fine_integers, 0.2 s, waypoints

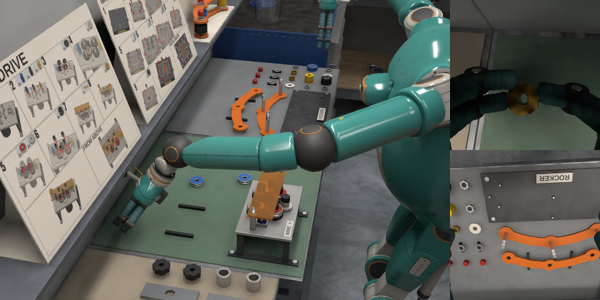R 321 -295 253, 0 0 -100, -1 100 0, 126, tips 0 -75 146, 12 74 147, -12 74 147. L 709 473 39, 57 17 -80, 8 -98 -16, 18, tips 0 18 129, 12 -14 129, -12 -20 130. Base. Camera 216 1522 919, 20 -83 -52, -97 -23 0
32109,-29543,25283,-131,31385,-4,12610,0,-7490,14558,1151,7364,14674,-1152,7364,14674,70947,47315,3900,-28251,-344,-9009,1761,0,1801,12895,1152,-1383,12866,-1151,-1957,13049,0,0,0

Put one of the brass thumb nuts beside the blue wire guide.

32100,-29557,25294,-129,31383,-11,12610,0,-7487,14559,1152,7360,14675,-1152,7360,14675,66577,47215,5487,-27755,-2503,-8659,210,0,1352,12702,1152,-1182,12866,-1151,-1226,12833,-1,-4,-1
